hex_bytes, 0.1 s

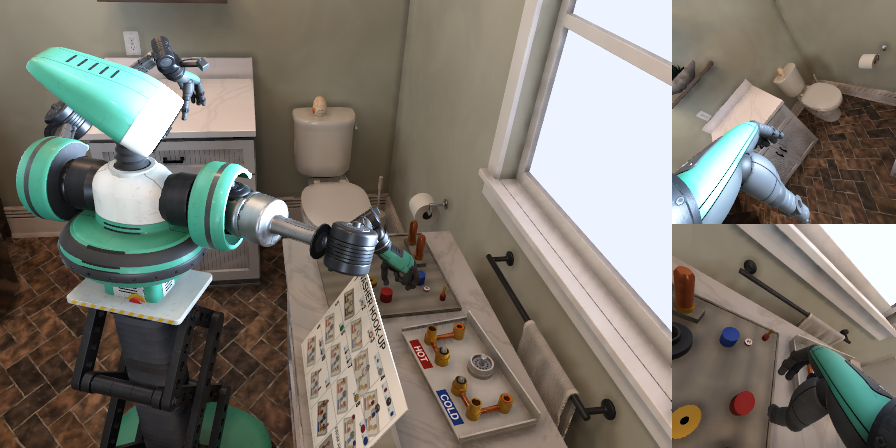R 216 985 1174, 0 100 -1, 99 0 -14, 45, tips 15 17 124, 23 76 125, 6 77 125, -10 40 66, -22 39 60. L -394 646 1535, 0 100 0, -22 0 -97, 96, tips 15 12 123, 21 -106 124, 4 -106 125, -13 -107 122, -28 -104 102. Base. Camera 1884, 3 56 83, 100 -4 0

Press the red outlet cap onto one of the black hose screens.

86679A85C7F67F47DE884800800800800800800800800800800800800800800800800800800800800800000800800800800800800800800800800800800800800800800800800
